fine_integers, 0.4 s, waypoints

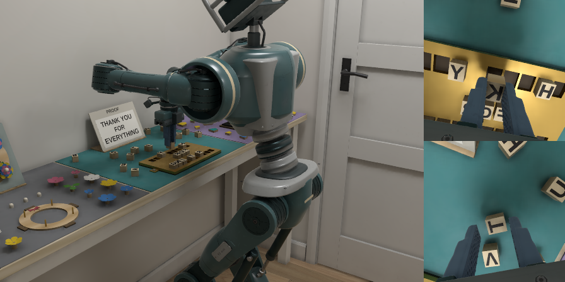R 515 -176 45, 13 9 -99, 55 -83 0, 36. L 366 -7 55, 0 0 -100, 0 -100 0, 19. Base. Camera -713 1284 609, 54 -78 -31, -82 -57 0
51459,-17582,4546,-29544,-8942,-2361,3596,36643,-690,5474,-31394,-54,-3,1895,0,0,0

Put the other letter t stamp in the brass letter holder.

51468,-17586,4040,-29499,-9070,-2362,3596,36649,-681,4980,-31393,-56,-4,918,-22,-3,0
